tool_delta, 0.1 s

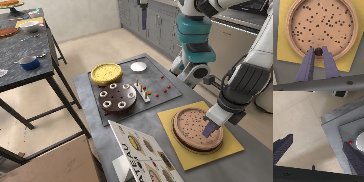R 43 327 1000, 0 100 0, -8 0 -100, 128. L 250 464 232, 1 100 1, 81 -1 58, 20. Base. Camera 545, -3 71 70, 100 5 0

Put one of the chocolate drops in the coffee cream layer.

R500500500 L500500507501500500496 B500500500
